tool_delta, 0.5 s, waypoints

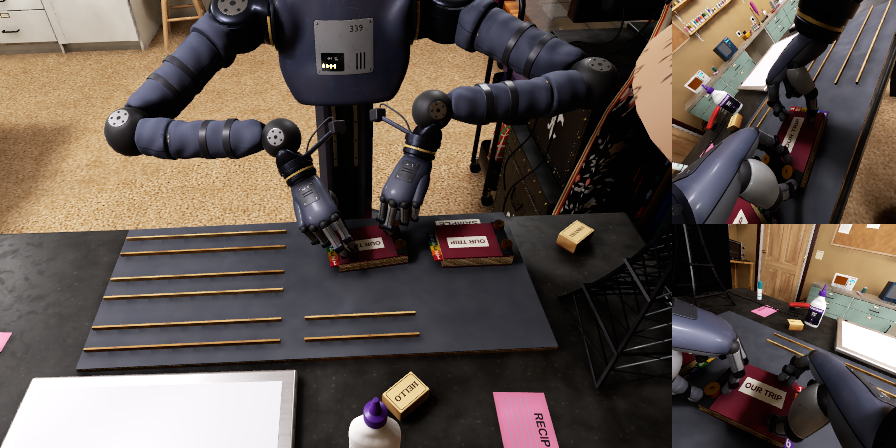R -4 678 698, 44 90 -2, 15 -9 -98, 47, tips 16 16 124, 23 78 125, 6 78 125, -10 40 66, -22 40 59. L 90 678 740, 0 100 0, 51 0 86, 21, tips 15 -29 124, 24 -65 125, 6 -65 125, -10 -42 62, -22 -41 56. Base. Camera 1491, -2 68 74, 100 4 0

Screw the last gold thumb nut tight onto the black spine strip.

R495499510499499500504t492496501i501500500m500500500r500500500l500500500 L499500501500500500494t500497500i500503500m500505500r500502504l501501504 B500500501
